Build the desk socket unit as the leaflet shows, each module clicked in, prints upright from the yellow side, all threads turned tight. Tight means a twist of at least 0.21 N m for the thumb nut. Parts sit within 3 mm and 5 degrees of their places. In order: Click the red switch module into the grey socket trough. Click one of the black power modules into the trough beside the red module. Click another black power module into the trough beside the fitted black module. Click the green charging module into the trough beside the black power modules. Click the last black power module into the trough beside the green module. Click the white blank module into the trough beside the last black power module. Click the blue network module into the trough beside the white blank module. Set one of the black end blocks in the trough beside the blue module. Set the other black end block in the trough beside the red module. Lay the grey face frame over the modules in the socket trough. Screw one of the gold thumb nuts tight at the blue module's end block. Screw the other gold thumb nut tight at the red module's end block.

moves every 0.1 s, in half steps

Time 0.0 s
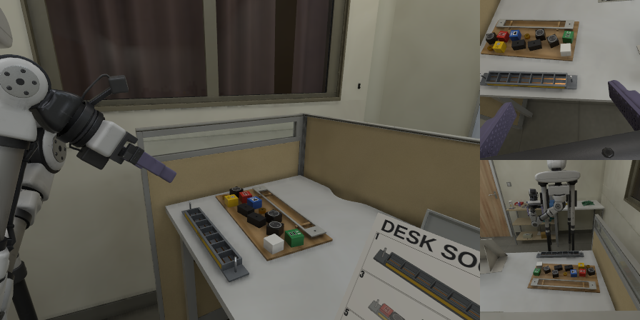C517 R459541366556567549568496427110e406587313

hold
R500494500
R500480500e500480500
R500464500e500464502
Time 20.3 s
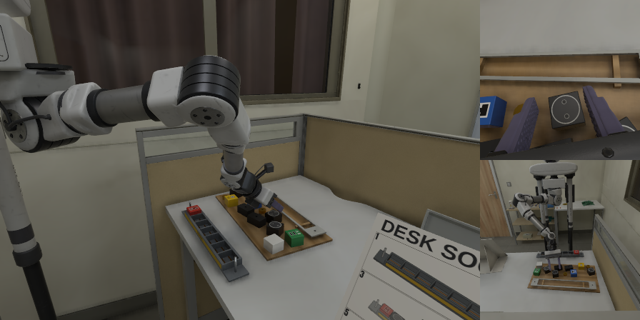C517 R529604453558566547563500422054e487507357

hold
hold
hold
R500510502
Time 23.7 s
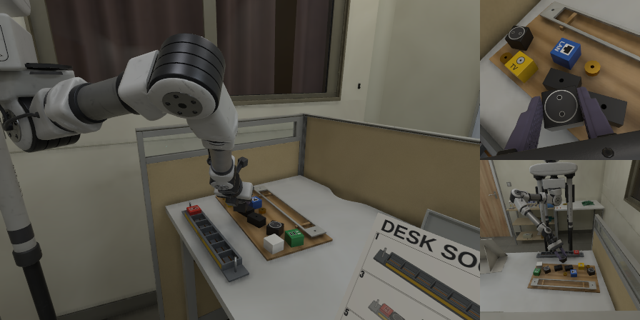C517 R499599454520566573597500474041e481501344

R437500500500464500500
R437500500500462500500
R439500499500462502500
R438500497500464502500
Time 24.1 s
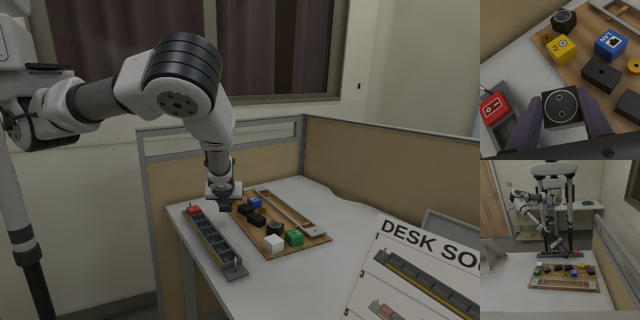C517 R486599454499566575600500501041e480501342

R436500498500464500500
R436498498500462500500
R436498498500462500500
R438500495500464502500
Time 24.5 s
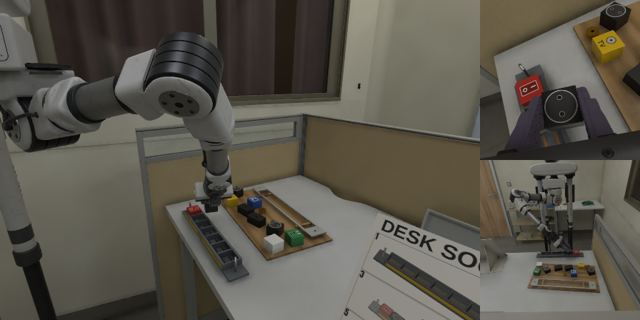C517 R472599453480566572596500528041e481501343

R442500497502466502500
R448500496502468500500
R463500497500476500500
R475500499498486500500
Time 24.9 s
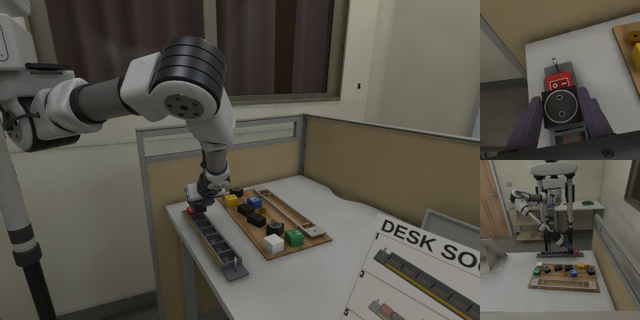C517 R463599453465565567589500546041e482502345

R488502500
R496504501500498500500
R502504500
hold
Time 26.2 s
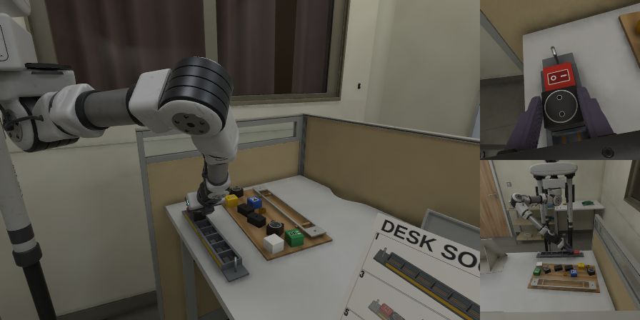C517 R463607453465566567588500547041e484508347

R498528500
R498530500e506522509
R498526500e506516509
R498524500e505512505
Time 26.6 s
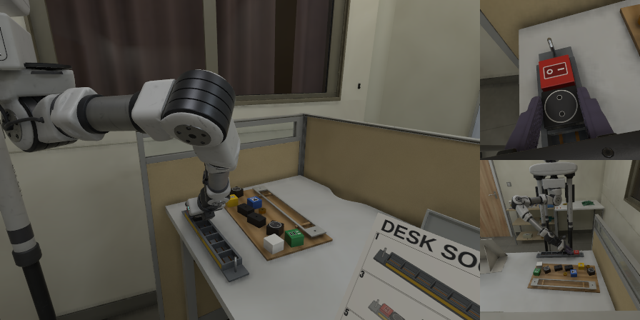C517 R463611453465565567588499547041e484512347

Re503510507
hold
hold
R498508500
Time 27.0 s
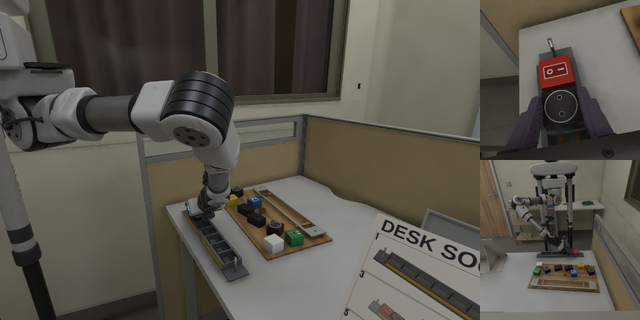C517 R463611453465565568588499547041e484512347

R498498500
R498496500
hold
hold
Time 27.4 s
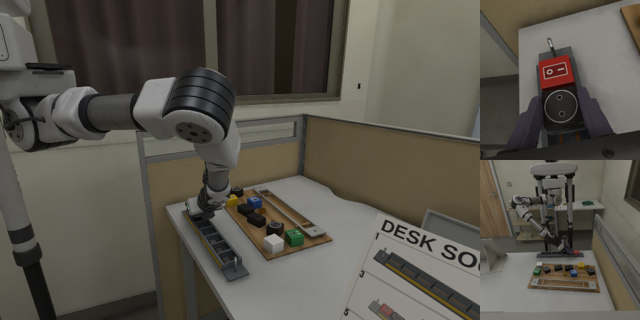C517 R463611453465566567588500547041e484511348

R498502498500500502513
R498506498
hold
R500506500
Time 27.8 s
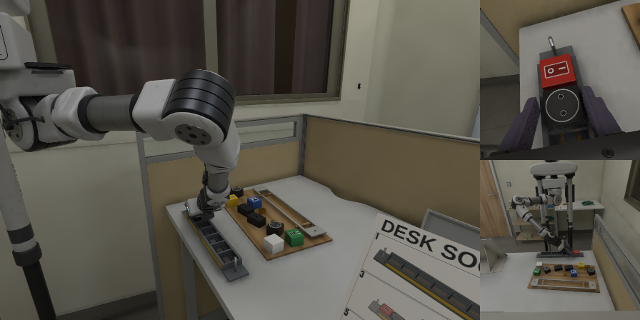C517 R462612453465565567588500547054e484512347

hold
hold
hold
hold
R500490500
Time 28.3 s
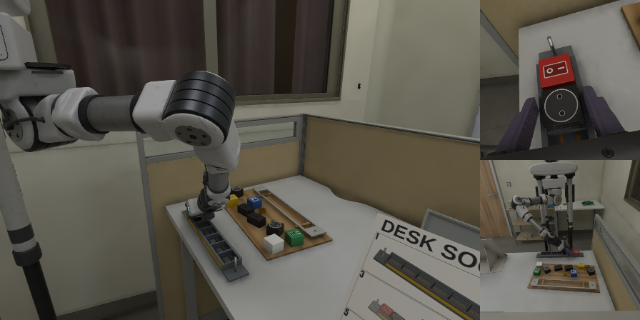C517 R463612453465565567588500547054e484512347

R500478502
R506466511500498500500
R515460524500496500500
R530472549500492500500
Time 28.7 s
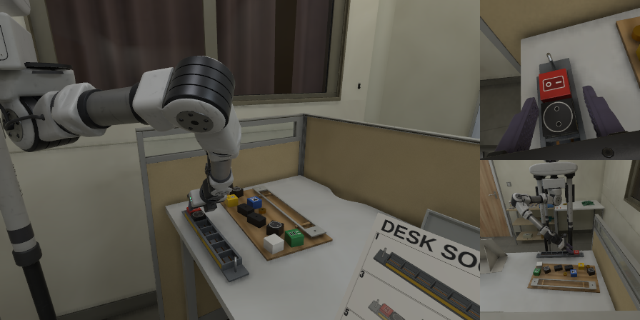C517 R465604457463565566588500548054e484507349

R544488569500490498500e522496573
R553498586498488500500e527512587
R556500593498486500500e524518593
R557502595500486500500e520530592
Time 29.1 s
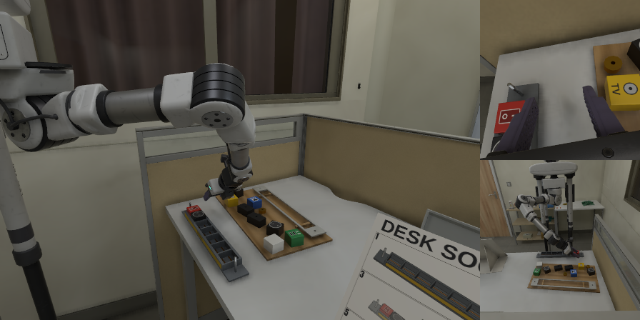C517 R476603475457566562582501557054e489509366

R559502595500486498500e513534591
R561502594500486498500e508536596
R556502593500486500500e501536604
R554502590502488500500
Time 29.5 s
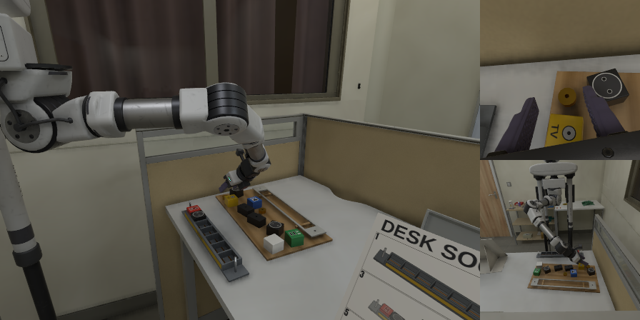C517 R486604492451566557577501564054e491516386

R550500580502490500500
R538500558500492500500
R523502536500494498500
R511500516
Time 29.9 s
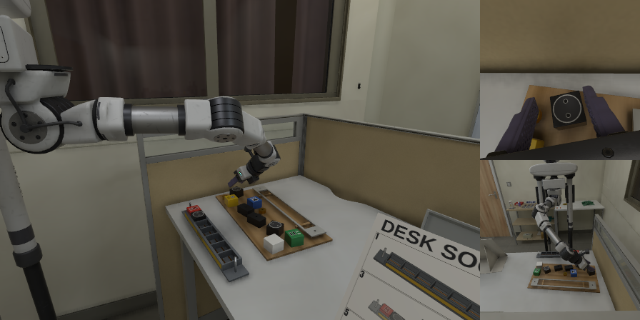C517 R494604506447566554572500570054e489524402

hold
hold
R500500500
R500502502
R500512502
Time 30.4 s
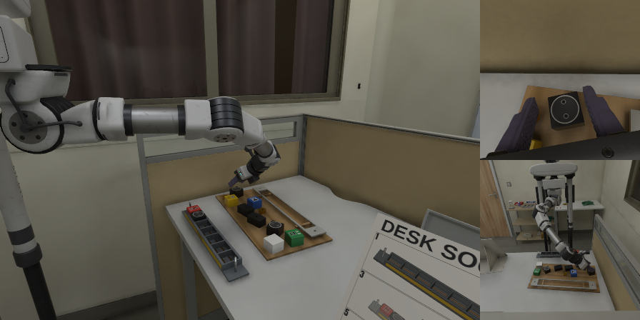C517 R494603506448566554572500569054e489524402

R498522502
R498528502
R499528504
R500522502
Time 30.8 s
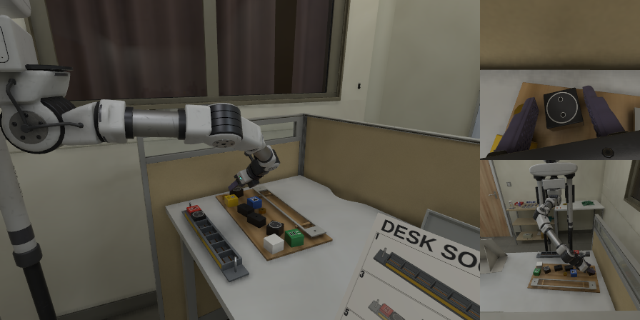C517 R494609507448566554572500569054e488528404

R500512502
R500506500
hold
hold
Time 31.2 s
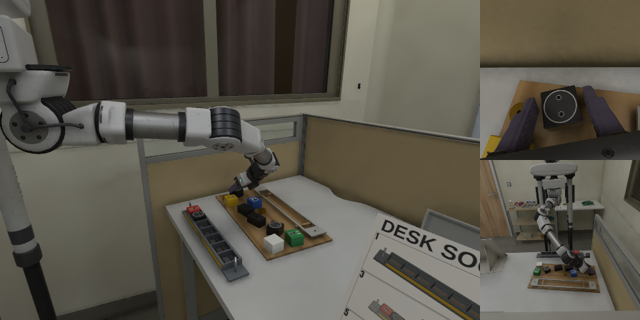C517 R494610507448566554572500569054e488529404

R500500500500500502479
hold
hold
hold
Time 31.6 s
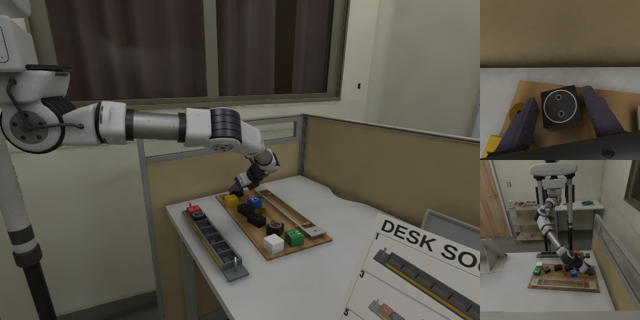C517 R494611507447565554572500569047e488530404

hold
hold
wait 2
R500488500
R500474498
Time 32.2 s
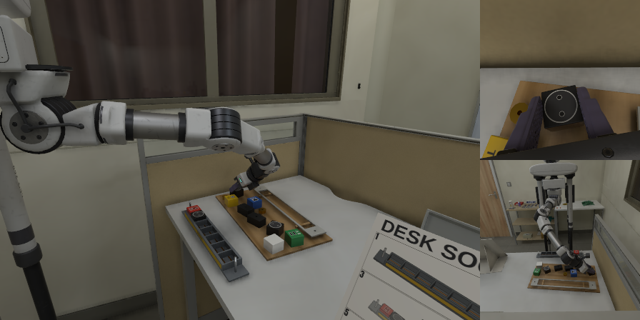C517 R494610507447565554572500569041e488529404

R498456488e506458480
R491446473500502500500e511444461
R480454451500506500500
R470472430500510500500
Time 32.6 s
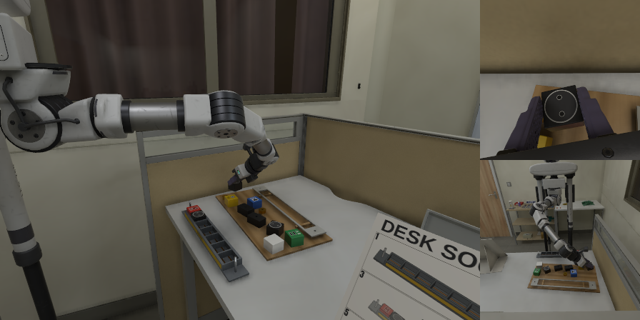C517 R492600501449566555574500568041e490519396

R465488413500512500500
R462494406500512502500e501462400
R459498404500510502500e494462405
R459498404500510502500
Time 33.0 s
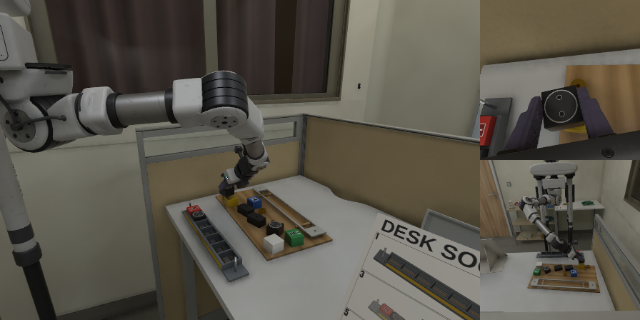C517 R484599482454566560579500561041e491510375

R459500404500512502500
R459498404500512500500
R459498404500512500500
R462500406500512502500
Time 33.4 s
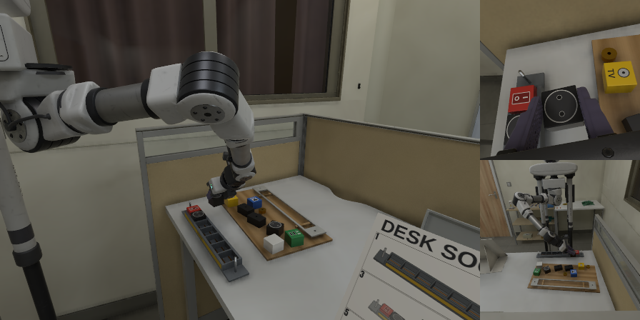C517 R476599462460566564585500553041e486504354

R463500411500510502500
R467500421500508500500
R475502442498506500500
R485506462498504502500
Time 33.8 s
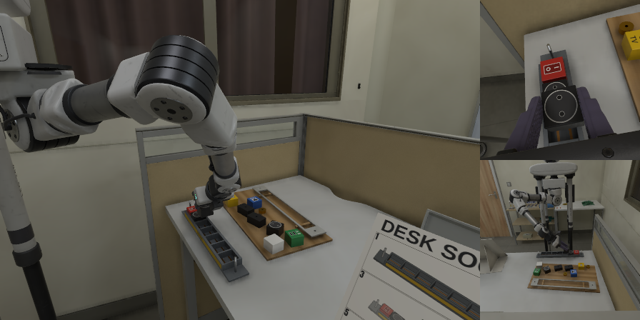C517 R470599446464565567588500548041e479502339

R493512483
R499514494500500500500e502506500
R500510500e503502504
Re503500504
